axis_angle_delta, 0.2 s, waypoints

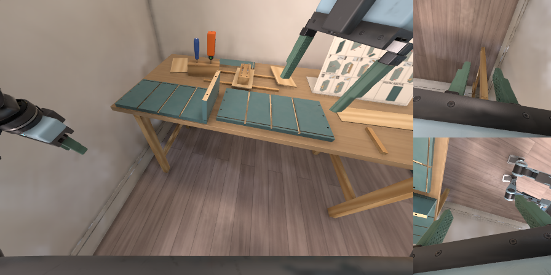R 462 -190 288, -7 17 -98, -94 -35 1, 108. L 456 376 103, 16 0 -99, 27 96 4, 40. Base. Head 0 50. Camera 228 0 420, 64 0 -77, 0 -100 0

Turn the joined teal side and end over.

right position: 0.0 0.0 0.0
left position: 3.1 -1.6 -0.6; rotation: 0.21 -0.76 0.62 7.3
base: 0.0 0.0 0.0
